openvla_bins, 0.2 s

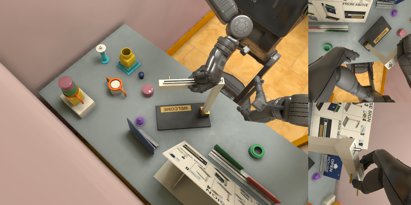R 132 -67 797, -74 32 60, 6 91 -42, 21, tips 16 28 124, 24 64 125, 7 64 125, -10 43 56, -22 42 51. L 301 -23 740, -6 -62 78, 19 -78 -60, 96, tips 15 12 123, 21 -106 124, 4 -106 125, -13 -107 122, -28 -104 102. Base. Camera 1826, 0 -43 -90

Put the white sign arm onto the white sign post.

128 128 128 128 128 128 51 128 118 130 129 133 129 128 132 130 128 128 128 128 128 128 128 128 128 128 128 128 255 128 128 128 128 128 128 128 128 128 128 128 128 128 128 128 128 128 128
